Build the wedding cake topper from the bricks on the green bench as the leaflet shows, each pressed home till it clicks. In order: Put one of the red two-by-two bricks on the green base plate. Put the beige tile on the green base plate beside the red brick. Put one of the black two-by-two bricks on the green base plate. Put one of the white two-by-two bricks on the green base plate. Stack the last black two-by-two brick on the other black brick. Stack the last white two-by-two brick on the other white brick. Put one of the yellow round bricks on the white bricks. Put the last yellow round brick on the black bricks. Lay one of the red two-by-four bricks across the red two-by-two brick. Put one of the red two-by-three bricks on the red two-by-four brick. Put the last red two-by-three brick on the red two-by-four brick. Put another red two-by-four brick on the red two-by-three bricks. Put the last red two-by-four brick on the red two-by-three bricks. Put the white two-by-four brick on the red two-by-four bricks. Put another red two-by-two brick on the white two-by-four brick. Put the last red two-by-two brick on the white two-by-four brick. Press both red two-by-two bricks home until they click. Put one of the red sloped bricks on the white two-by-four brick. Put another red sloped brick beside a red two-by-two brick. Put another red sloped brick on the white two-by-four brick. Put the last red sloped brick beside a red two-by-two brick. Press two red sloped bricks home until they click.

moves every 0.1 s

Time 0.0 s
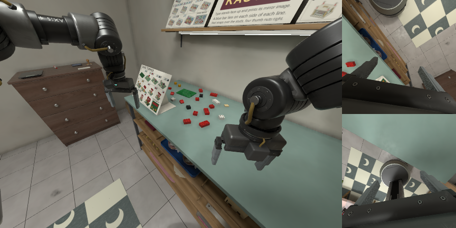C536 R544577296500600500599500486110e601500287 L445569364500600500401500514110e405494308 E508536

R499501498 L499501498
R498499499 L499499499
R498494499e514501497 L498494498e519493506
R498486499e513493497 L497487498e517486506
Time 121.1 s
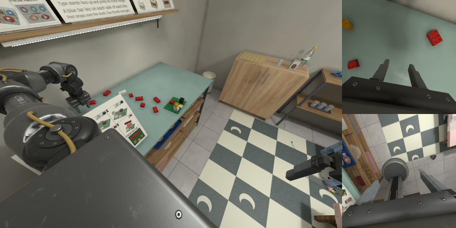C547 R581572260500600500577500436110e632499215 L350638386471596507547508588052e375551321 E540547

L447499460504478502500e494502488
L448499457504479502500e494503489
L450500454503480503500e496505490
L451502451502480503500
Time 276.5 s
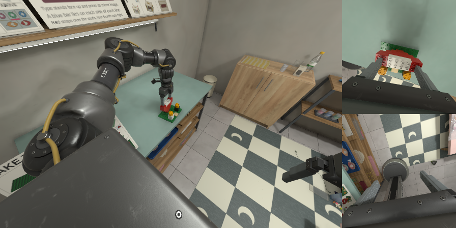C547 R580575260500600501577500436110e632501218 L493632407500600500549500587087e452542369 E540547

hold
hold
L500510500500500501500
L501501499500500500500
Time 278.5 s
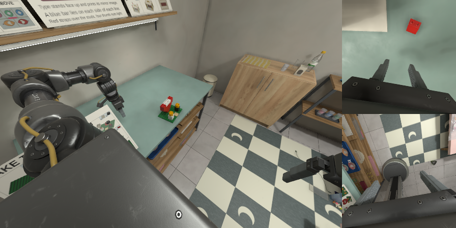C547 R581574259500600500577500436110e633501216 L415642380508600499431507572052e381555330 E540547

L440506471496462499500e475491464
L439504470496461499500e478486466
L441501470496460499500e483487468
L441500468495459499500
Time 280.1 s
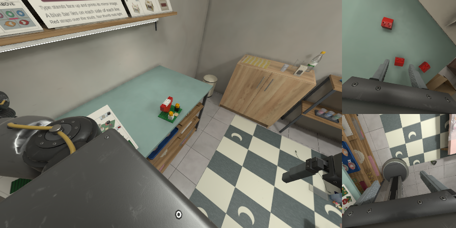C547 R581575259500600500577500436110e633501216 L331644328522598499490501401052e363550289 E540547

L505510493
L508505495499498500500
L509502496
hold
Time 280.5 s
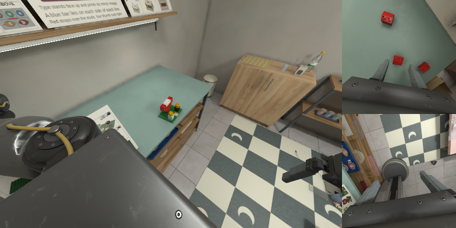C547 R581575259500600500577500436110e633501216 L330646327521598498494500400052e363552289 E540547

hold
hold
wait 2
L509502496
hold
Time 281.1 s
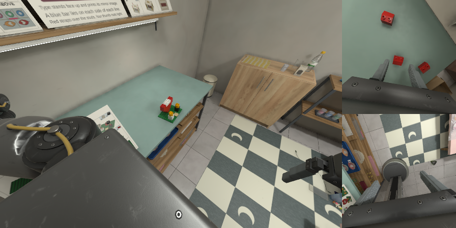C547 R581575259500600500577500436110e633501216 L330647327521598498494500400052e363552289 E540547

hold
L508502496
hold
L508505497
L508512497
L509519497
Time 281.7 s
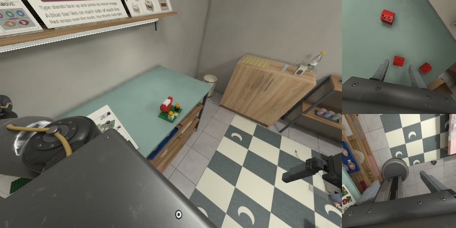C547 R581575259500600500577500436110e633501216 L330649328521598498494500400052e364554290 E540547

L510523496
L511522496
L511517495
L510510495
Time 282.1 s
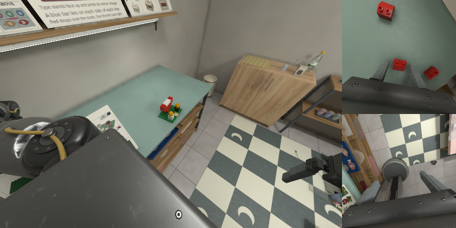C547 R581575259500600500577500436110e633501216 L331657328521598498494500400052e364559292 E540547

L510506495
hold
hold
L509501494
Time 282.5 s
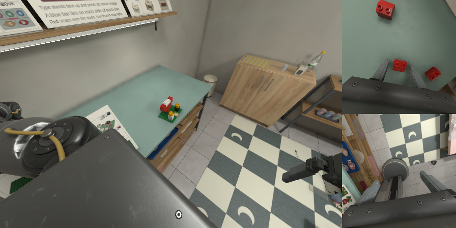C547 R581575259500600500577500436110e633501216 L331658328521598498494500400052e365560292 E540547

L509501494500500499460
L509501494500500499460
L510501495500499499460
L510501495500499499464
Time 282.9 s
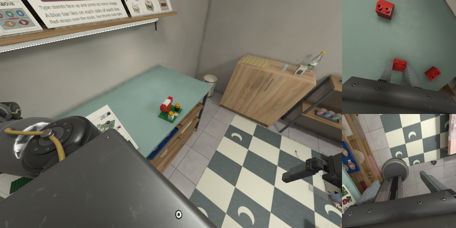C547 R581575259500600500577500436110e633501216 L331658328522598499494500400031e365560292 E540547

L510501495
hold
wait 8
L510491496
L512481499500502499500
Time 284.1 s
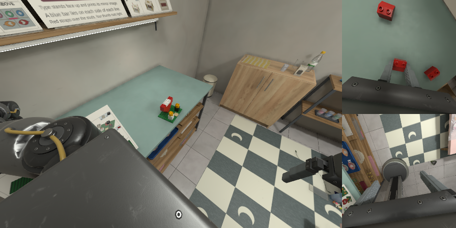C547 R581575259500600500577500436110e633501216 L331655328521598499493500400031e364559292 E540547

L521468509503511499500
L533462521507522498500
L546469533510533498500
L554483540512541499500
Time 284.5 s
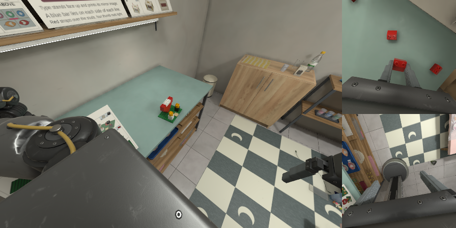C547 R581575259500600500577500436110e633501217 L342642339521598501461510408031e363549288 E540547

L557495543513547500500
L556500541514550501500
L553503537513551502500
L552503533513551503500
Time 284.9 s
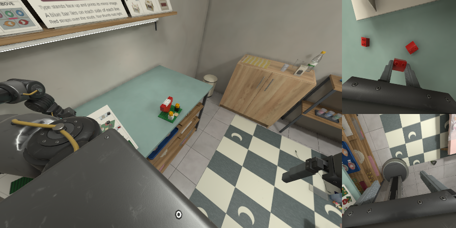C547 R581575259500600500577500436110e633501216 L363642355521598504412521457031e364546292 E540547

L551503530513551503500
L551503529512551504500
L552502530512551505500
L553501531512550505500
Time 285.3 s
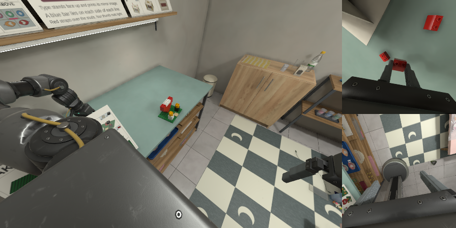C547 R581575259500600500577500436110e633501216 L380643366519598507404518520031e367544303 E540547

L555499531512551505500e515508540
L556497531513551506500
L558495532513551507500
L559494532512550508500
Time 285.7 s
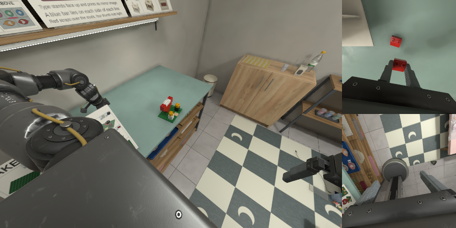C547 R581574259500600500577500436110e633501216 L404641380517598511446499584031e373545316 E540547

L560493532511550508500
L561492531511551509500
L562490530511551510500
L563489527511551510500
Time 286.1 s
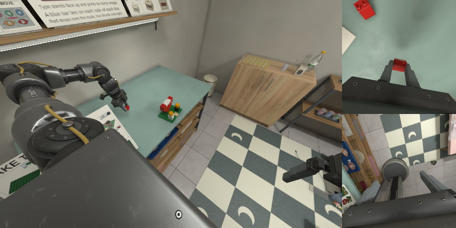C547 R581574259500600500577500436110e633501216 L427638393514598516515482597031e383549332 E540547

L563488523510551510500
L564488520509551510500
L566486518508551511500e543510538
L566485516507551512500e547504536
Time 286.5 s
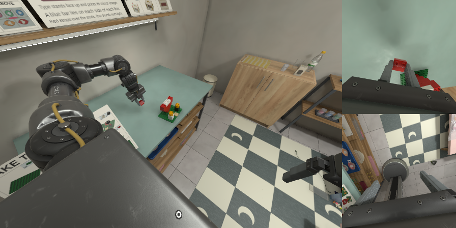C547 R581574259500600500577500436110e633501216 L452633401512598518576479561031e398554347 E540547

L568483513507552511500e549501533
L568485509506552511500e550497529
L568486507506551511500e550484526
L567488507506551511500e553478522
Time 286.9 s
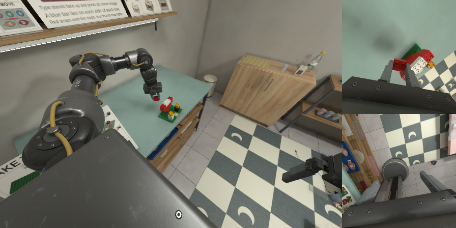C547 R581575259500600500577500436110e633501216 L479627406510598519599490494031e420552360 E540547

L557493507506544509500
L546500505504535507500
L530508503502522504500
L516512501501512502500
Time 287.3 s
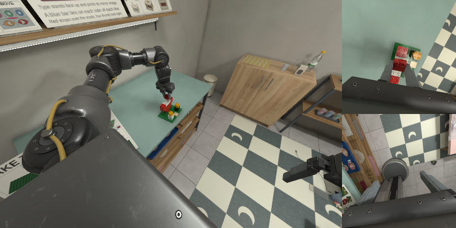C547 R581574259500600500577500436110e632501216 L494627408510598519588500453031e438547366 E540547

L506510500501505501500
hold
hold
hold
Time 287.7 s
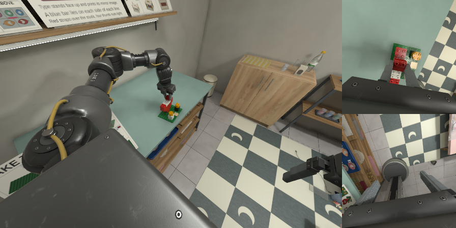C547 R581574259500600500577500436110e633501216 L495629409510598519587501451031e440548366 E540547

hold
hold
L500501498
L500501498
hold
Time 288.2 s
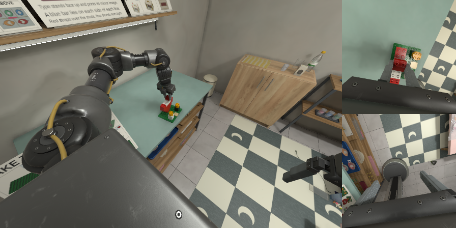C547 R581574259500600500577500436110e633501216 L495629408510598519587501451031e439548366 E540547

hold
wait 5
L500501498499500500500
L499502498
L499504498
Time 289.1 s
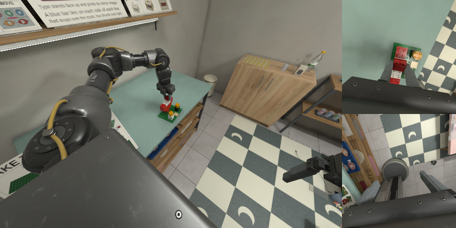C547 R581574259500600500577500436110e633501216 L495629408510598519587500451031e439548366 E540547

L500505499
L501506499
L502505499
L502506498
